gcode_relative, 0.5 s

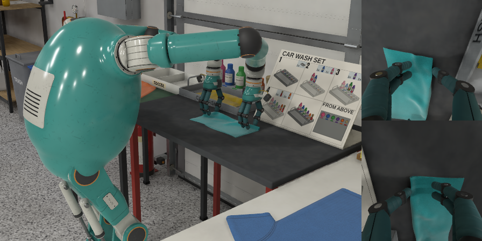R 498 -298 829, -5 -1 -100, -100 -8 5, 40, tips 0 -29 145, 12 28 147, -12 28 146. L 482 -92 832, -4 -1 -100, 100 9 -5, 40, tips 0 30 146, 12 -28 147, -12 -28 147. Base. Camera -768 -1503 1468, 57 74 -34, 79 -61 -1

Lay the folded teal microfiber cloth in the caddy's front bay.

T1 G91 G1 X-0.3 Y0.1 Z-13.5 A0.0 B0.0 C0.0 S40.5
T2 G91 G1 X-1.5 Y-0.3 Z-16.3 A0.0 B0.0 C0.0 S40.6
